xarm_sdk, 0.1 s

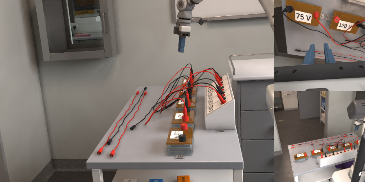R 557 -276 228, 15 4 -99, -32 95 -1, 22. Camera 351 1624 516, 22 -94 -25, -97 -21 -9
arm.set_servo_cartesian([557.1, -276.3, 227.7, -179.3, 9.1, -161.2])
arm.set_gripper_position(166)

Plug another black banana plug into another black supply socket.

arm.set_servo_cartesian([570.1, -235.7, 224.9, -179.7, 4.0, -169.8])
